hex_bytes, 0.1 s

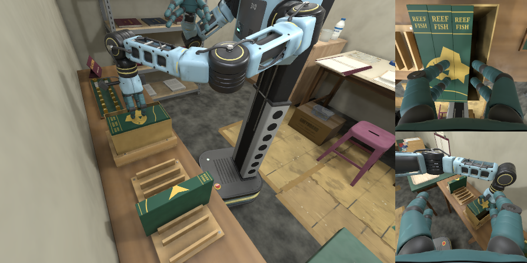R -23 134 680, -7 43 -90, -100 -1 7, 112, tips 19 -66 131, 19 66 131, -19 66 131, -19 -66 131. L -198 393 528, 1 100 -2, -50 2 87, 38, tips 19 27 130, 19 -28 131, -19 -28 131, -19 27 131. Base. Camera 556, 4 68 74, 100 -6 0

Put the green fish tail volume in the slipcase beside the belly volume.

8008008008008008000008008008008008008008008008008008008007F87FF7758008008009EB800800800800800800800800800800800800800800800
